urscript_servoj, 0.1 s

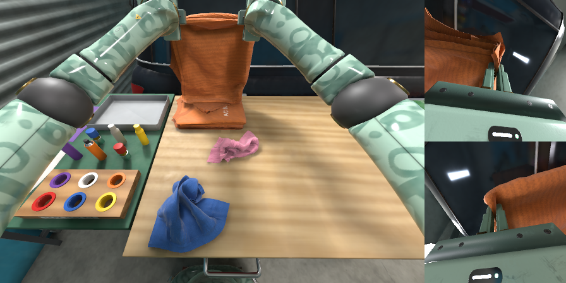R joints 102 11 -61 55 33 -61 -23, 845 -124 1157, 98 -1 -20, -20 0 -98, 7. L joints 102 11 -60 55 34 -60 -25, 846 125 1159, 98 0 -20, 20 0 98, 7. Torso joints 220. Base. Head 0 49. Camera 198 0 1250, 66 0 -75, 0 -100 0
servoj([1.7724, 0.1922, -1.0691, 0.9682, 0.5810, -1.0629, -0.4032]) # right
rq_move(240) # right
servoj([1.7719, 0.1891, -1.0536, 0.9560, 0.5876, -1.0504, -0.4404]) # left
rq_move(238) # left
set_torso([0.220])
set_base([0.000, 0.000, 0.0000])
set_head([0.0000, 0.8501])

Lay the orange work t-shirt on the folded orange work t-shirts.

servoj([1.7595, 0.1595, -1.0937, 0.8723, 0.5015, -0.9479, -0.3999]) # right
servoj([1.7550, 0.1604, -1.0785, 0.8665, 0.4951, -0.9281, -0.4300]) # left
rq_move(244) # left
set_base([0.000, 0.000, 0.0001])
set_head([0.0000, 0.8478])
